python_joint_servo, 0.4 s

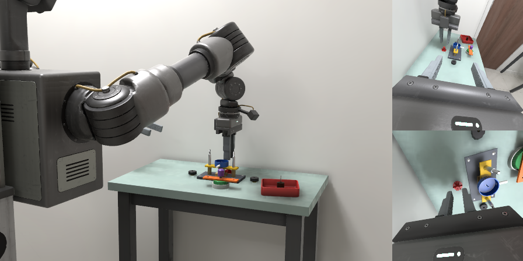R joints 115 18 -128 71 -69 32 46, 634 -256 58, 0 0 -100, -100 -9 0, 23. L joints 105 29 -124 107 15 9 -88, 541 -36 132, 11 -96 -26, -99 -11 0, 70. Torso joints 562. Base. Camera -719 -887 379, 86 48 -16, 48 -87 1
right.servo_j([2.012, 0.316, -2.241, 1.243, -1.204, 0.562, 0.797])
right.gripper.move(0.023)
left.servo_j([1.828, 0.504, -2.171, 1.865, 0.260, 0.161, -1.528])
left.gripper.move(0.070)
torso.move(0.562)
base.move(0.000, 0.000, 0.000)

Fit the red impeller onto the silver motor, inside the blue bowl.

right.servo_j([1.978, 0.325, -2.234, 1.252, -1.182, 0.524, 0.811])
left.servo_j([1.827, 0.503, -2.170, 1.863, 0.260, 0.162, -1.528])
